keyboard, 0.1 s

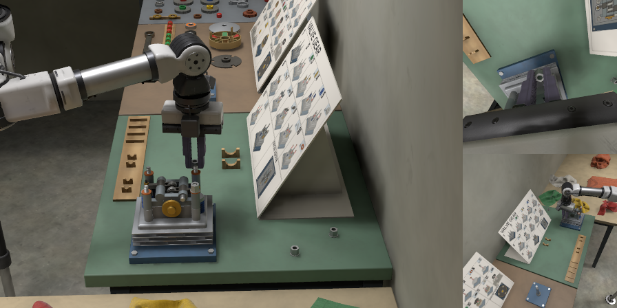R -79 774 1271, 0 100 0, 100 -1 -9, 13. Base. Camera 890, -1 51 86, 100 1 0

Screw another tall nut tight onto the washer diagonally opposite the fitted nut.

> a9 r8 s6 q9 x13
